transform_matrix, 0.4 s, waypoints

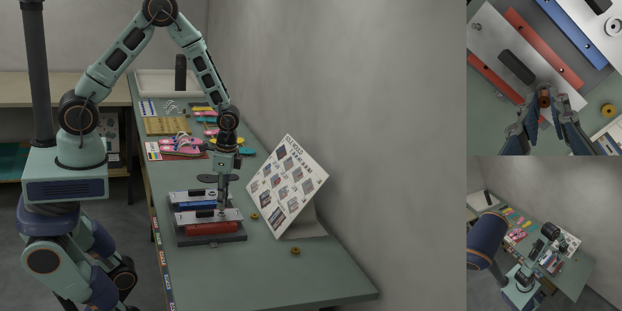R 445 -67 842, 0 -1 -100, 50 87 -1, 16. Base. Camera 96 -1235 1559, 28 87 -41, 96 -27 8
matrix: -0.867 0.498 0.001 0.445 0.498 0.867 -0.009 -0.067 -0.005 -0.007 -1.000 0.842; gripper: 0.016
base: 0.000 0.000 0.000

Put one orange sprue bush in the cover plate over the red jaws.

matrix: -0.868 0.497 0.005 0.445 0.497 0.868 -0.007 -0.067 -0.008 -0.003 -1.000 0.836; gripper: 0.008
